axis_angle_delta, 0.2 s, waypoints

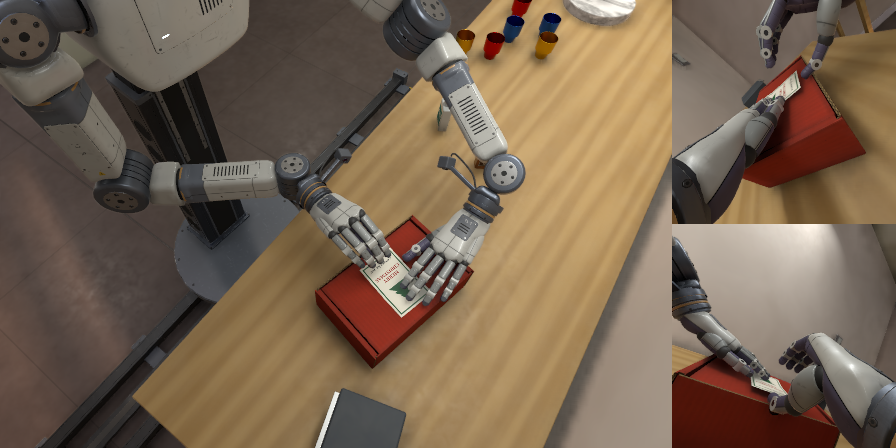R 528 -11 111, 84 -6 -53, 51 -21 83, 47, tips 15 12 123, 21 74 125, 4 74 125, -13 75 122, -28 77 109. L 617 69 30, 4 -27 -96, 2 96 -27, 32, tips 56 -104 74, 29 -145 94, 8 -157 98, -20 -146 94, -40 -123 86. Base. Camera 705 -334 823, -33 39 -86, 76 65 0

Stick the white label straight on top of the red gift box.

right position: -1.0 -1.1 0.6; rotation: -0.31 0.93 0.18 2.7; gripper: 5.4; thumb: 0.0 -0.7 0.0; index: 0.1 0.0 0.0; middle: 0.0 0.0 0.0; ring: 0.0 0.0 0.0; little: 0.0 0.0 0.0
left position: 0.3 0.4 -1.1; rotation: 0.92 0.23 0.32 3.7; gripper: 1.7; thumb: 0.0 0.0 0.0; index: -0.4 1.1 1.2; middle: -0.7 1.5 1.5; ring: 0.0 0.2 0.2; little: 0.0 -0.1 -0.2
base: 0.0 0.0 0.0
